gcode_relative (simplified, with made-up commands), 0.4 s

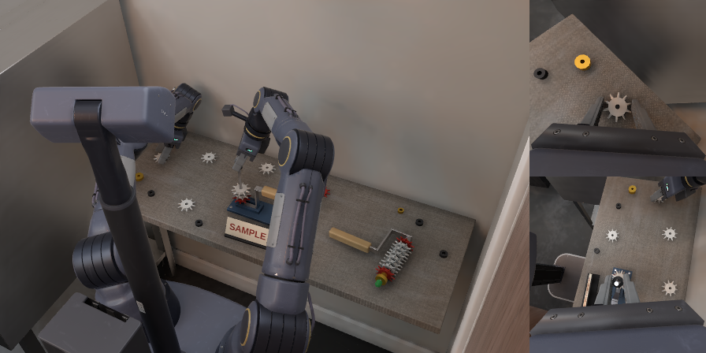R 510 134 171, -16 40 -90, 95 30 -3, 19. L 586 471 18, -33 37 -87, 75 66 0, 50. Base. Camera -430 -478 1192, 63 36 -69, 46 -89 -4

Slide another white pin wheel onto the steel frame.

T1 G91 G1 X0.1 Y-2.6 Z-56.5 A3.7 B-0.3 C0.0 S0.0
T2 G91 G1 X-0.3 Y0.3 Z-0.9 A0.0 B0.1 C0.0 S9.9
